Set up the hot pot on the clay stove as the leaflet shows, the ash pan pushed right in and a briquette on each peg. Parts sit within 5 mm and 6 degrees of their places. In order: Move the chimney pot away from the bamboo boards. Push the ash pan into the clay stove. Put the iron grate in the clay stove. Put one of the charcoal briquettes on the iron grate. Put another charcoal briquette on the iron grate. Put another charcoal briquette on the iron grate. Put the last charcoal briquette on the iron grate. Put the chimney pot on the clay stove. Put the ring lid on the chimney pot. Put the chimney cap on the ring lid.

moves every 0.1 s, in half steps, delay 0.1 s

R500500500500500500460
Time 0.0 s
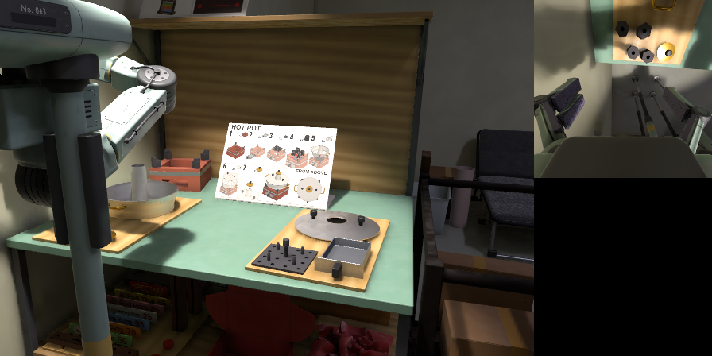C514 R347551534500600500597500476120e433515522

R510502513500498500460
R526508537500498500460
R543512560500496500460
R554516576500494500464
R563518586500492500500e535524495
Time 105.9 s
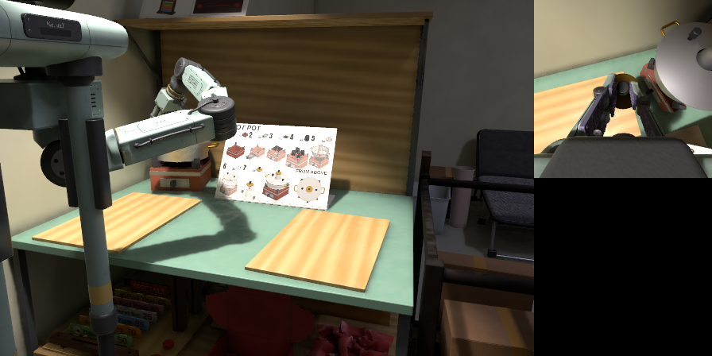C514 R404550632447577536557501582021e469533529

R514458593502540499500e459452541
R516458592502538499500e454454543
R516458594502540499500e447456548
R516460592501540497500e443472554
R516466592501540497500e439484559
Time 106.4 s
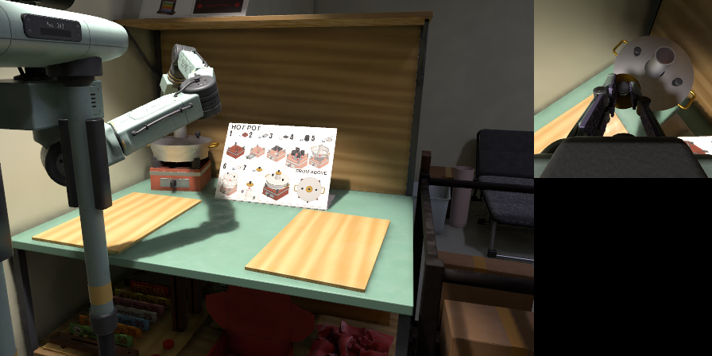C514 R408539657463577552582501557021e457520541

R516474594502540499500e433486559
R515486590502538499500e428486555
R514492584502536499500e423488553
R512504569501530497500e432498544
R510514550501522497500e452506531
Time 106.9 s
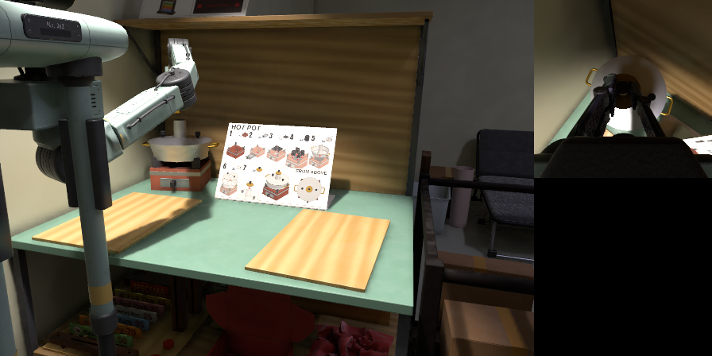C514 R411533680482577561596502527021e438517557

R506522528501512497500e480508514
R504526509
hold
R502506499
R498502501500500500500
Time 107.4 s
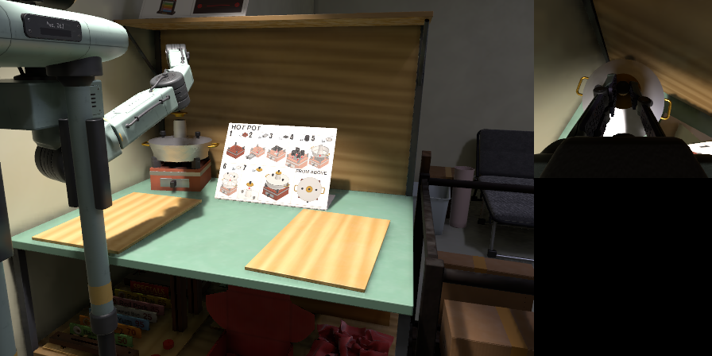C514 R412538685488577563598500519021e432518562

hold
R500502500
R502510499
R504522500500502500500
R503526501
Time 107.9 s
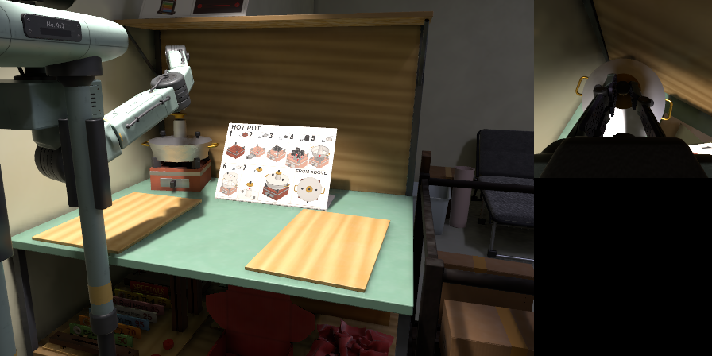C514 R412540686488577563598500519021e433519562

R502524499
R500516500
R500510500
R500506500
hold
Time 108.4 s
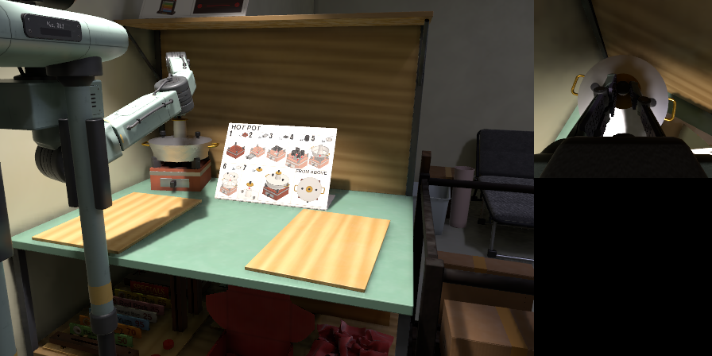C514 R413544686488577563598500518021e435521561

hold
R500502500500500500517
hold
hold
hold
hold
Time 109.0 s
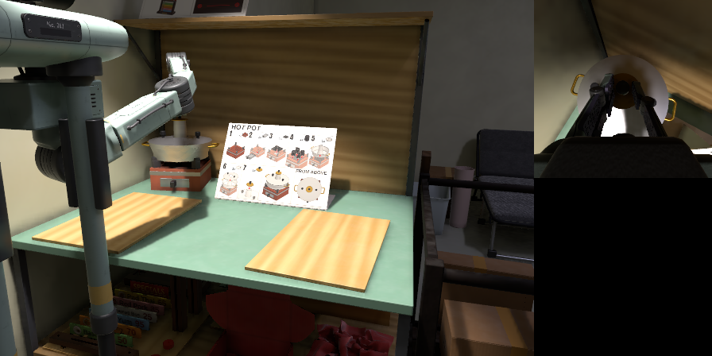C514 R413545686488577563598500518033e436521561

hold
hold
hold
R500468500500500500540
R499440494500500500540
R493436461500500500540
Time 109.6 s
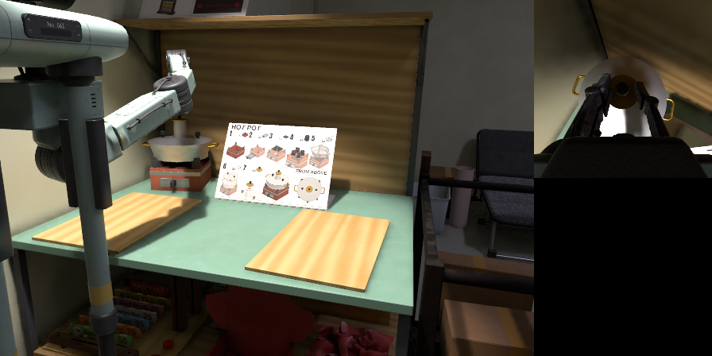C514 R413540686488577563598500518040e435521561

R492456425500500500540e562482452
R493474402500500500540e584502439
R489488395500500500540e583516440
R489496404500500500540e568512442
R490498416498500501540
